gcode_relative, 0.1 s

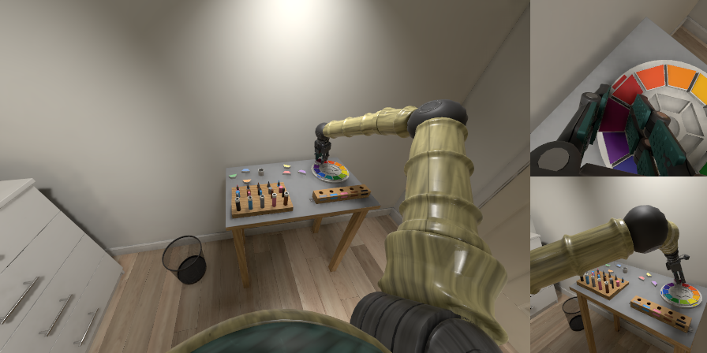R 825 -770 65, 20 -33 -92, -97 -20 -14, 34. Camera 128 -43 666, 71 -34 -62, -43 -90 0

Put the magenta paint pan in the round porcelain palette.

G91 G1 X0.0 Y-0.2 Z0.0 A0.0 B0.0 C0.0 S25.8
